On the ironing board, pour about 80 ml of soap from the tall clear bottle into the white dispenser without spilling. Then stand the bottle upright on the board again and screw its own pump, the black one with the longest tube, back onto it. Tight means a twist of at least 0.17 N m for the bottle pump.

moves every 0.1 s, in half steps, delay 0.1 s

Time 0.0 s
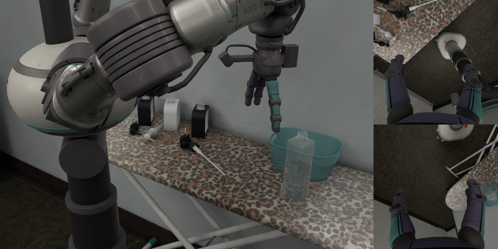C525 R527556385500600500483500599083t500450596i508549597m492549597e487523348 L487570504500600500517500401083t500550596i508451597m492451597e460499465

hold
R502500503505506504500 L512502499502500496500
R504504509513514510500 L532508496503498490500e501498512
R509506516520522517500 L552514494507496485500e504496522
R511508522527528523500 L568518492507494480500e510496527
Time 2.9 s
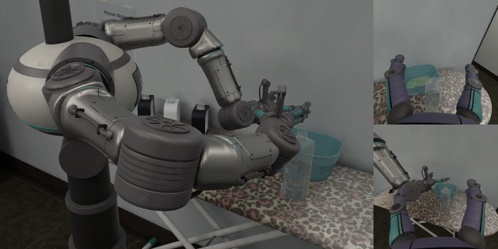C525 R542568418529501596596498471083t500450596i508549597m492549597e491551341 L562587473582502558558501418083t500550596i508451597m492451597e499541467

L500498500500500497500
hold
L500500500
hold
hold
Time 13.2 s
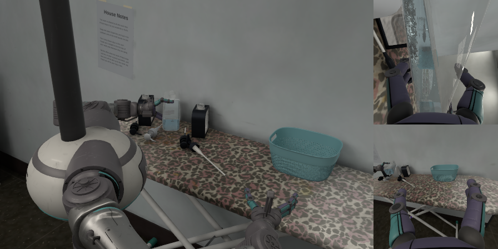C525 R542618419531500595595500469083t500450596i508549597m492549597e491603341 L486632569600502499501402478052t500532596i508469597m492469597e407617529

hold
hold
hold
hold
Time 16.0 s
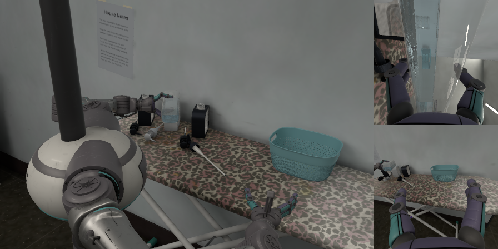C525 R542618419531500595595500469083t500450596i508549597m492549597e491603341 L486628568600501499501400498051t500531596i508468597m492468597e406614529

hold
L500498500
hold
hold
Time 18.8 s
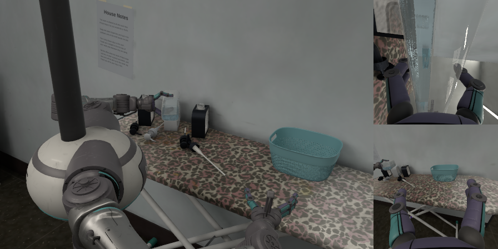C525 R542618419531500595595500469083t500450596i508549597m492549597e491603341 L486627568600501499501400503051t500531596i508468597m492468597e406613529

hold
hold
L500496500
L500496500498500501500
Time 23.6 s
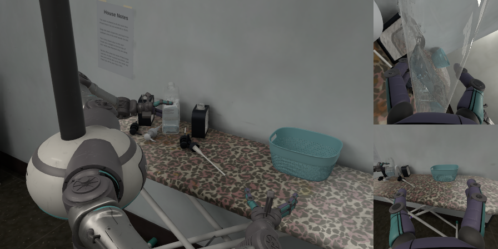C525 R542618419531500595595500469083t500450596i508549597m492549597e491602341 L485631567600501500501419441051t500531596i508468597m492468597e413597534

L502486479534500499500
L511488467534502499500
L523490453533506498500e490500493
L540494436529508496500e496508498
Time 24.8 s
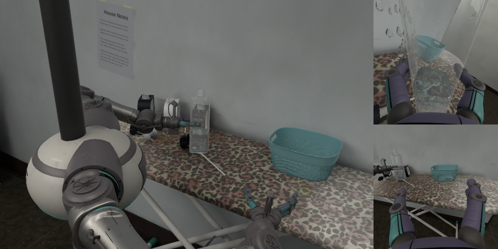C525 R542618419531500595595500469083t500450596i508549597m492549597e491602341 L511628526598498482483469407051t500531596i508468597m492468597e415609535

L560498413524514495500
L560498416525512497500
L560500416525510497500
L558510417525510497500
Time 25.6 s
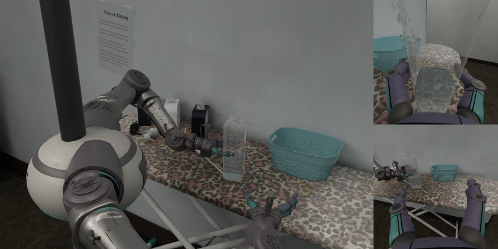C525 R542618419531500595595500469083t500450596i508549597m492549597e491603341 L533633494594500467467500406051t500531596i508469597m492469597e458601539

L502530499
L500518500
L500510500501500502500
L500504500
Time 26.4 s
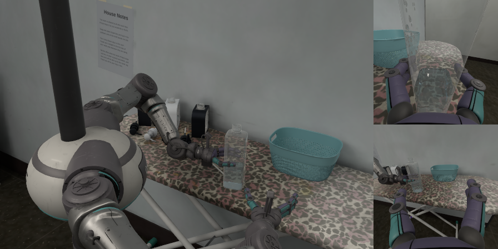C525 R542618419531500595595500469083t500450596i508549597m492549597e491603341 L534640494594500466466501406051t500531596i508469597m492469597e463603537

hold
hold
hold
hold
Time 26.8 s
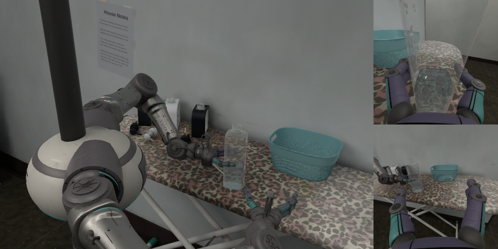C525 R542618419531500595595500469083t500450596i508549597m492549597e491603341 L534640494594500466466501406051t500531596i508469597m492469597e463603537

hold
Le506496495
Le518480491
R500500500 Le531470485
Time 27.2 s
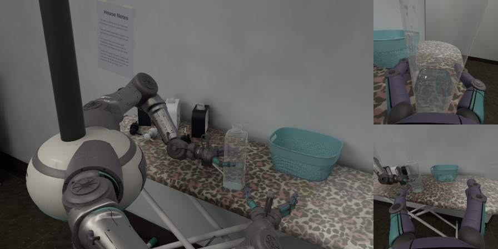C525 R542618419531500595595500469083t500450596i508549597m492549597e491603341 L534640494594500466466501406051t500531596i508469597m492469597e464603537

Le531468482
Lt500478496i500520497m500520497e535468479
L498502501t500490500i500509500m500509500
Lt500501500i500500501m500500501e513492490
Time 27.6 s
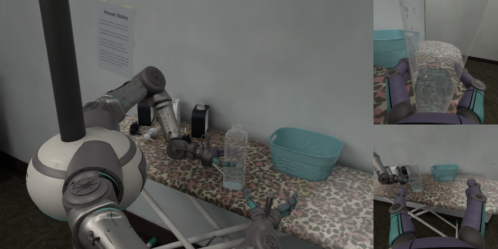C525 R542618419531500595595500469083t500450596i508549597m492549597e491603341 L534639494594500466466501406051t500531596i508469597m492469597e470596534

L496504501i500499500m500499500
L497502500
Lt500500499i500500499m500500499
Lt500501500i500499500m500499500
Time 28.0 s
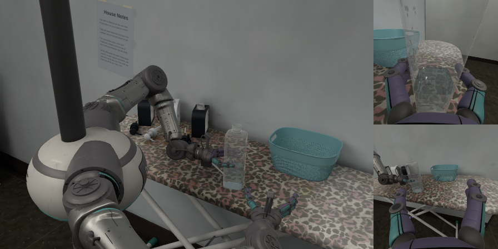C525 R542618419531500595595500469083t500450596i508549597m492549597e491603341 L533640494594500466466500406056t500534596i508466597m492466597e471595533

L482506506492498506500t500506500i500495500m500495500
L458512514482494516500t500510500i500491500m500491500
L437516529472490526500t500508500i500493500
L425518543465486533500t500504500i500496500m500496500
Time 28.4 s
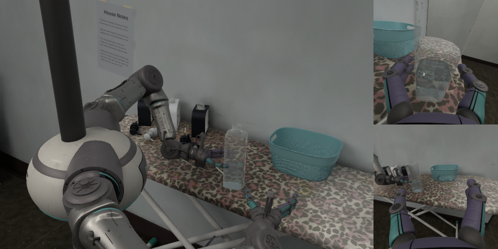C525 R542618419531500595595500469083t500450596i508549597m492549597e491603341 L527642496595505469470490405069t500540596i508460597m492460597e468595535

L427516556460482537500e411482524
L438508564459480535500m500501500e439452505
L453500574462474536500
L465496583465470536500e495414474
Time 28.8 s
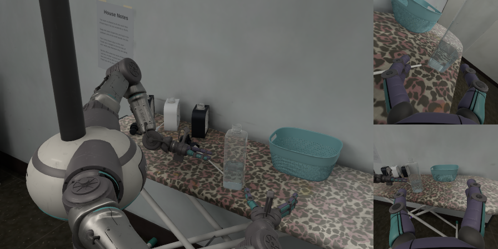C525 R542618419531500595595500469083t500450596i508549597m492549597e491603341 L513645508595522478489457410073t500542596i508458597m492458597e451591539

L475490583466468535500e526410458
L485486581466466535500e539416449
L492486573467466537500e535432449
L496488565467468537500e530446453
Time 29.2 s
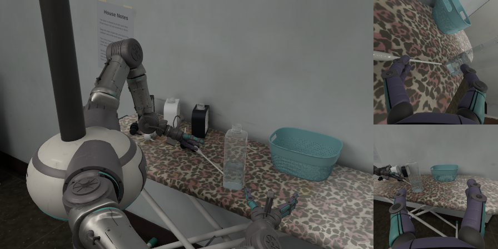C525 R542618419531500595595500469083t500450596i508549597m492549597e491603341 L508643526590543491522438425073t500542596i508458597m492459597e454573532

R495502514 L497488557466468535500e525458457
R491508532 L498490551466466535500e528468460
R485512551 L499492546466466538500e522476466
R482516563500502500500 L501494542466468538500e524486472
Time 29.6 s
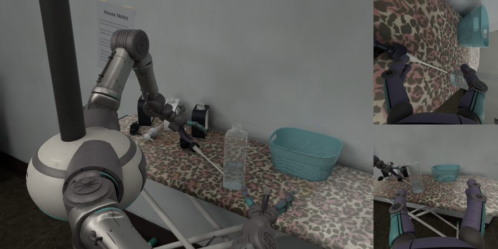C525 R541620423532500595595500468083t500450596i508549597m492549597e492604342 L508641538577564498555433450073t500542596i508458597m492459597e460563522

R481518571 L500496537466468535500e539494471
R477518574 L498496531466466535500
R477516574 L499498526466466535500
R478516571 L498500524466468535500
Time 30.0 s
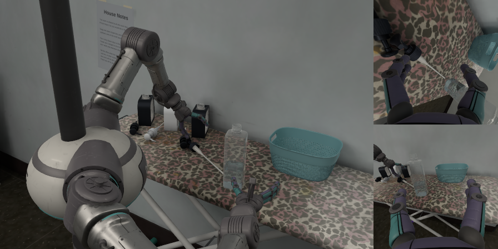C525 R537623438532500595595500468083t500450596i508549597m492549597e498614347 L507641545558581496580442481073t500542596i508458597m492459597e468562516

R480516567500502500500 L495502521466468535500
R483518567500504500500 L496502518466466535500
R482518570500504500500 L495502516466466535500
R481516571 L493504515466466535500
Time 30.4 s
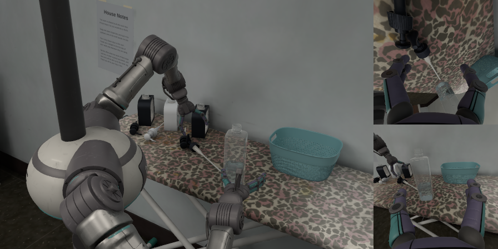C525 R532627453533500594594500467083t500450596i508549597m492549597e497637361 L506641549537592486593465513073t500542596i508458597m492459597e479568512

R479516573500502500500 L494506512469466535500
R479518573 L492508509469466535500
R480516564500502500500 L492508506471468531500
R482512553 L494506505477474527500
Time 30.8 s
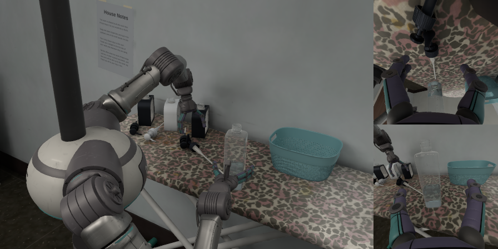C525 R528631469534500594594500466083t500450596i508549597m492549597e495648377 L504643552518594470591495541073t500542596i508458597m492459597e484577515

R489508536 L495504504486484518500
L498502501493492508500
hold
hold
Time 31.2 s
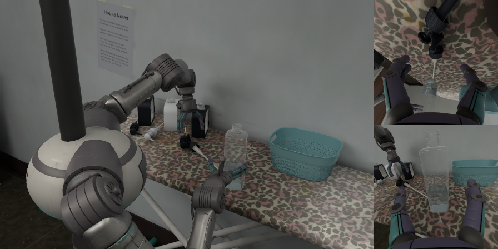C525 R526632475535500594594500465083t500450596i508549597m492549597e494651385 L504643552511592463586509550073t500542596i508458597m492459597e485583518

R501498504 Lt500499500
R511496529500498500500t500504500i500496500m500496500 L504510492502500503500t500496500i500504500m500504500
R523496555t500505500i500495500m500495500 L508524484504500509500t500495500i500505500m500505500
R527496567500498500500 L511532482507500512500i500505500m500505500
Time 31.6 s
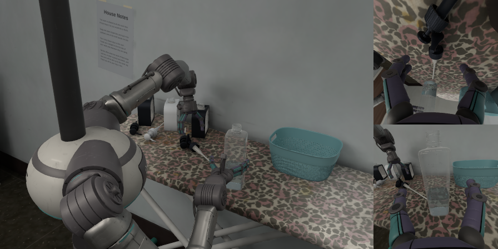C525 R528632479534500594594500466083t500452596i508547597m492547597e495650387 L504645551510593464586510550069t500540596i508460597m492460597e485583518

R524496567500496500500t500504500i500496500m500496500 L511534482507502512500t500497500i500505500m500505500
R518498551t500504500i500496500m500496500 L507534482506502511500i500505500m500505500
R512500533i500496500m500496500 L504532485506500511500t500498500i500505500m500505500
R506500518t500503500i500496500m500496500 L500526490t500497500i500505500m500505500
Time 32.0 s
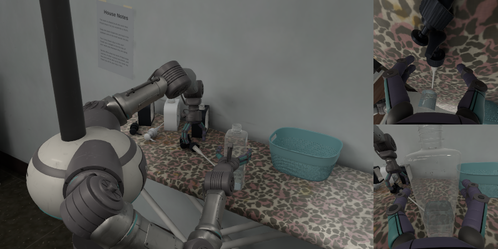C525 R533632491532500595595500468073t500458596i508542597m492542597e500644399 L506652547501595469585515550060t500537596i508466597m492466597e489587514

R503498510t500503500i500496500m500496500 L500520493t500497500i500505500m500505500
Ri500496500m500496500 L499514496t500496500i500505500m500505500
Rt500503500i500496500m500496500 L500508497t500496500i500505500m500505500
R500500500t500503500i500496500m500496500 Lt500496500i500505500m500505500
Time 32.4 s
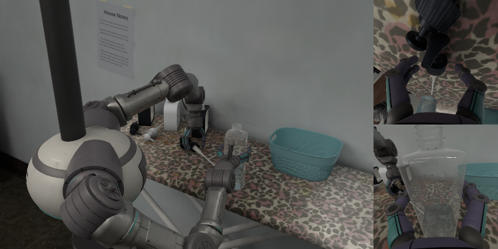C525 R533631493532500595595500468065t500461596i508537597m492537597e501643402 L506656546499595470585517550051t500533596i508471597m492472597e491589513

Ri500496500m500496500 Lt500496500i500505500m500505500
Rt500503500i500496500m500496500 Lt500496500i500505500m500505500
Rt500503500i500496500m500496500 Lt500496500i500505500m500505500
Rt500503500i500496500m500496500 Lt500496500i500505500m500505500
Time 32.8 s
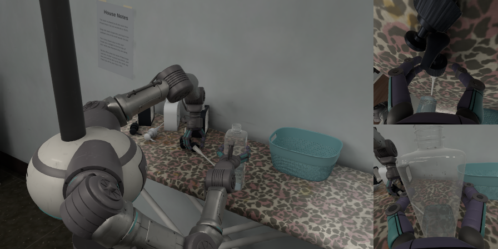C525 R534632493533500595595500467058t500464596i508533597m492533597e501643402 L506657546500595470585517550041t500529596i508476597m492477597e491589513

Rt500503500i500496500m500500499 Lt500495500i500505500m500505500
Rt500503500i500497500m500497500 Lt500495500i500505500m500505500
Rt500512500i500491500m500490500 Lt500495500i500505500m500505500
Rt500521498i500484499m500483499 Lt500495500i500505500m500499500
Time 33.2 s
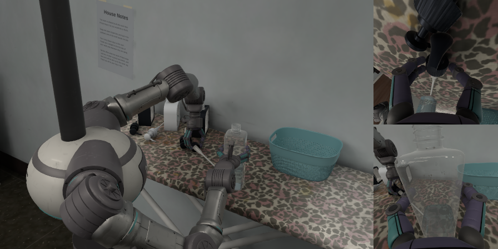C525 R533632493533500595595500467056t500465596i508532597m492533597e501643402 L506657546500595470585517551031t500524596i508481597m492482597e491589513

Rt500522497i500482498m500482498 Lt500499500i500501500m500501500
Rt500523496i500481497m500481497 Lt500492498i500506498m500507498
Ri500481497m500481497 Lt500485496i500513496m500515496
L499498498t500479493i500517494m500518494
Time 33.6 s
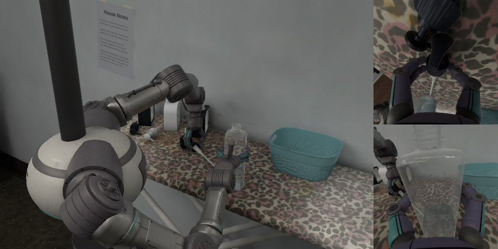C525 R534632493533500595595500467052t500468596i508531597m492531597e501643402 L506657546500595470585516551029t500522596i508482597m492482597e491589513

Ri500481497 L500490497m500516494
L502476496t500479492i500516494m500517494
L502454496t500479492
L499438496500502500500
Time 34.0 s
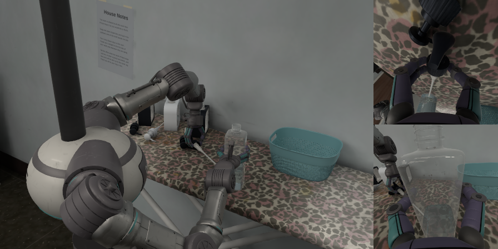C525 R534632493533500595595500467052t500468596i508531597m492531597e501643402 L506653545500595470585516551026t500521595i508484596m492484596e491587512

L500446493505510494500i500519493m500509497
L503462488511520484500
L509464481515530477500e496454461
L509458476520538473500
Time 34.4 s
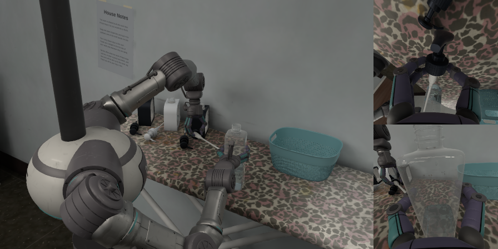C525 R534632493533500595595500467052t500468596i508531597m492531597e501643402 L507643543504597474590507542023t500520595i508483597m492489595e490579508

L510450473523542471500
L510446470522542469500
L512444466520540470500
L514440465523540471500
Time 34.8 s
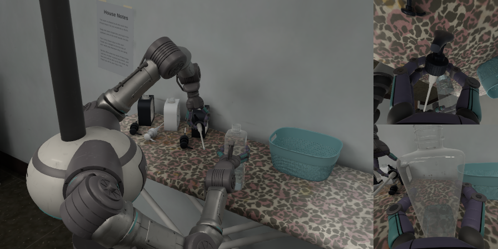C525 R533632493533500595595500467052t500468596i508531597m492531597e501643402 L510632538520597486598482513023t500520595i508483597m492489596e486566498

L514436462523540471500
L518432460523540471500
L520428456522540469500
L521424455522540469500
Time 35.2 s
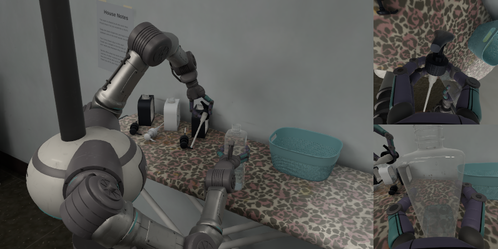C525 R533632493533500595595500467052t500468596i508531597m492531597e501643402 L514618530538592494590462480023t500520595i508483597m492489596e477555488

L522422452522540469500e451472457
L523420451522540469500
L523420451520540470500
L524420452520542470500
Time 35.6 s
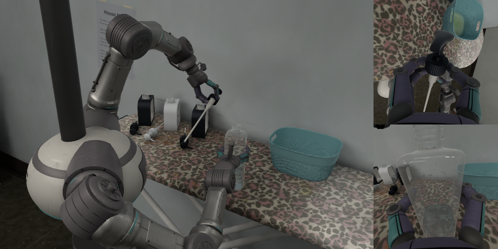C525 R534632493533500595595500467052t500468596i508531597m492531597e501643402 L519602519557582494569449448023t500520595i508483597m492489596e466548479

L524422452522542469500i500520492m500507498e468490474
L523426453521540467500e488500464
L521432457519540469500e499504466
L521438462520540470500e502506476
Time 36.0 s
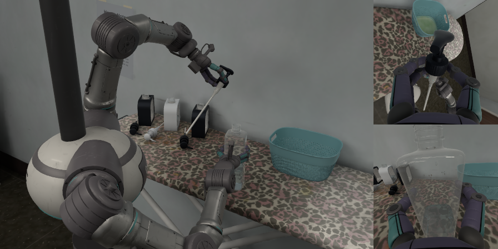C525 R533632493533500595595500467052t500468596i508531597m492531597e501643402 L524585509571569487537447424023t500519595i508483597m492488596e459546473

L519444466522540469500e500504487
L518448467522542469500e500502497
L517454473522540469500e501498504
L517458475522540469500e500496513
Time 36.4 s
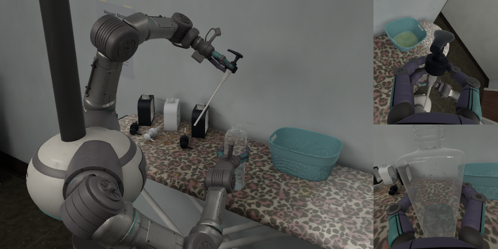C525 R533632493533500595595500467052t500468596i508531597m492531597e501643402 L528573502579555474500456410023t500519595i508483597m492488596e459547469

L515462477522540469500e499496518
L513466480522540469500
L513470483522538469500
L511474484522538469500
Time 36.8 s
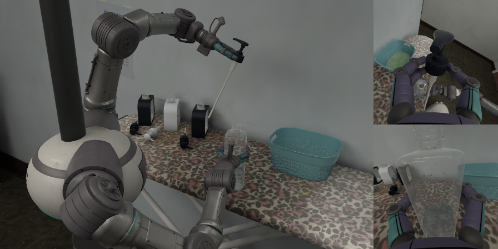C525 R534632493533500595595500467051t500468596i508531597m492531597e501643402 L531565497580542458466475409023t500519595i508483597m492488596e459546473

L508480487520532473500
L507484492516524478500
L504490495509514488500
hold
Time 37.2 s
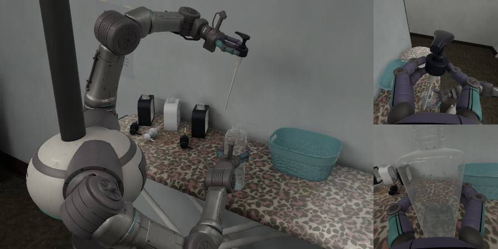C525 R533632493533500595595500467051t500468596i508531597m492531597e501643402 L533561494577534446444495417023t500519595i508483597m492488596e459546479

hold
hold
L498504501495500496500
L497506502491498492500
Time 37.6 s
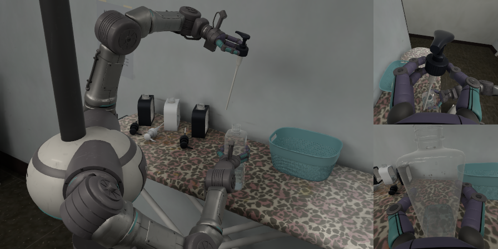C525 R534632493533500595595500467051t500468596i508531597m492531597e501643402 L533561494577534445443495418023t500519595i508483597m492488596e459546480

L497506502488498491500
L497506500488498491500
L497508500488500491500e498500501
L496508501488500491500e501500502
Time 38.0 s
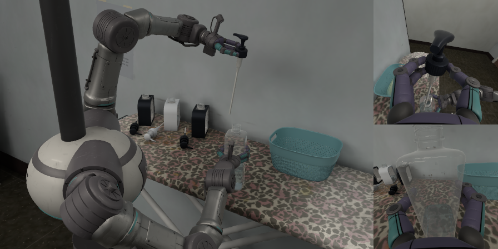C525 R534632493533500595595500467051t500468596i508531597m492531597e501643402 L533563494579524444444492418023t500519595i508483597m492488596e458546481

L497508502488500491500e501500504
L498508501488498491500e499500506
L497512500491498492500e504502502
L497518500492500493500e509502498
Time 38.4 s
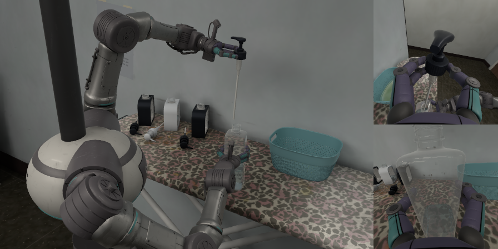C525 R534632493533500595595500467051t500468596i508531597m492531597e501643402 L532564494581514443444489418023t500519595i508483597m492488596e458546482

L500528500495500496500e518504497
L500538500e519506499
L500554500e522508506
L500570500e526510515
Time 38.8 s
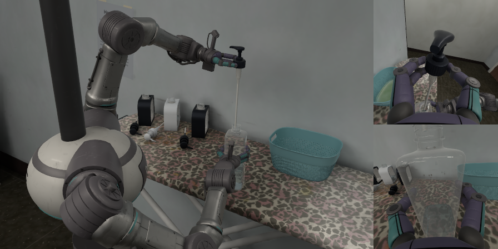C525 R534632493533500595595500467051t500468596i508531597m492531597e501643402 L532571494581510443444488418023t500519595i508483597m492488596e461546481

L500586500e534516522
L500596500e543522528
L500594500e545526531
L499588498e545530531
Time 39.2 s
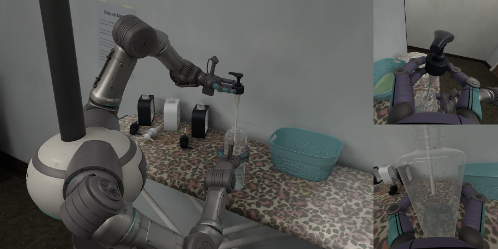C525 R534631493533500595595500467051t500468596i508531597m492531597e501643402 L532590495581510443444488418023t500519595i508483597m492488596e468550486

L499576498e543532528
L500566500
L500554500e525526531
L498542501i500521491m500507498
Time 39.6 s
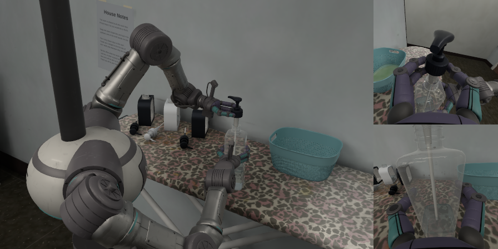C525 R534632493533500595595500467051t500468596i508531597m492531597e501643402 L532606495581510443444488418023t500519595i508483597m492488596e477556492

L498530501
L500522500
L499522498i500517494m500511495
L500524500499502506500
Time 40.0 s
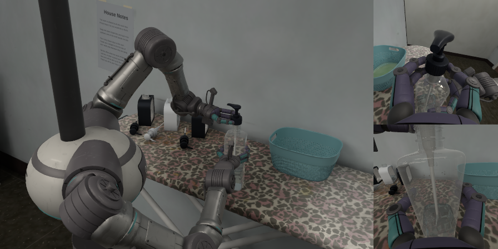C525 R533632493533500595595500467052t500468596i508531597m492531597e501643402 L532610495582508443443490418023t500520595i508483597m492489596e480559496

L503524500499514506500
L503524500500528507500
R501502502 L501502502500500500500
L503500500500492500500
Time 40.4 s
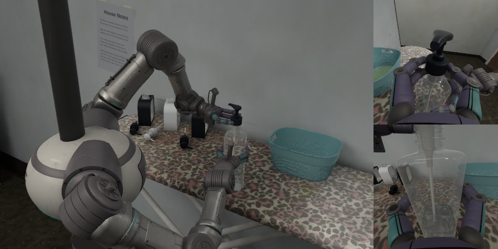C525 R533632493533500595595500467053t500467596i508531597m492531597e501643402 L532610495575507434435491425022t500520595i508483597m492490594e481561498

hold
L501502502
hold
hold
